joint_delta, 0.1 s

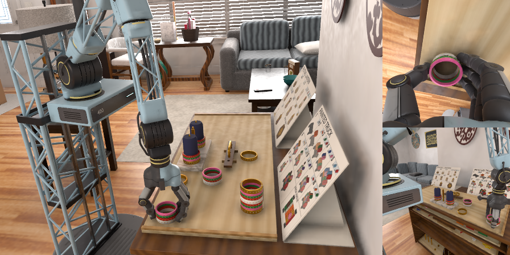R joints 21 44 -8 120 20 16 -75, 545 -256 35, 1 0 -100, 88 48 1, 65, tips 0 -46 175, 30 32 177, 0 42 178, -30 34 178. Torso joints 574. Base. Camera 1045 -1045 723, -41 82 -40, 91 41 -7

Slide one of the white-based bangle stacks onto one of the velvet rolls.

R498492498503498505502485t500515497i500498500m500491499r500490499 B500500500
